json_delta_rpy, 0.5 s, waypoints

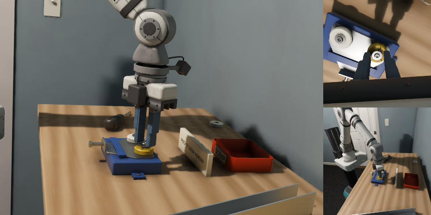R 594 -68 65, 0 0 -100, 81 -58 0, 23. Base. Camera 718 -920 344, -11 96 -24, 99 14 10

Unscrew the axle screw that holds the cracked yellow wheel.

{"arm": {"position": {"x": 0.2, "y": -0.4, "z": 0.5}, "rotation": {"roll": 0.0, "pitch": 0.2, "yaw": -28.3}}, "base": {"forward": 0.1, "left": 0.0, "turn_left": 0.0}}
